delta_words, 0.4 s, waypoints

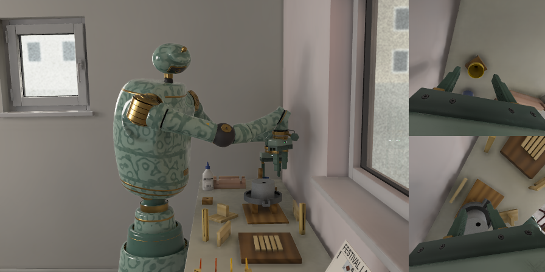R 310 370 1675, 0 100 -5, -71 -4 -70, 46. L 341 505 2108, 0 100 0, -99 0 -11, 72. Base. Camera 597, 0 14 99, 100 2 0

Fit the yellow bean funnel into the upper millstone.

R right 0 L left 1 down 45 away 11 ccw 1 B500500500
